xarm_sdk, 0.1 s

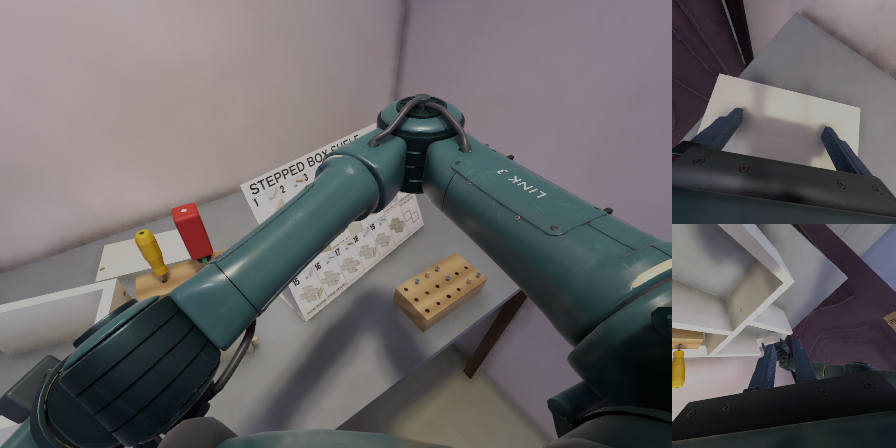R 273 179 256, 25 68 -69, -84 51 20, 23. L 611 574 33, 47 33 -82, 57 -82 0, 109. Base. Head -22 42. Camera 106 -33 579, 69 -28 -67, -37 -93 0
right.set_servo_cartesian([273.3, 179.4, 255.7, 163.9, 44.4, -132.8])
right.set_gripper_position(178)
left.set_servo_cartesian([611.5, 573.5, 33.5, 179.9, -35.2, 34.8])
left.set_gripper_position(846)
base.move(0.0, 0.0, 0.0)
head.move(-21.9, 42.0)

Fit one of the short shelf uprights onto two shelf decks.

right.set_servo_cartesian([274.1, 180.3, 255.7, 164.0, 44.4, -132.8])
left.set_servo_cartesian([590.6, 570.4, 24.8, 178.6, -32.7, 44.8])
left.set_gripper_position(847)
base.move(-0.1, -0.1, 0.0)
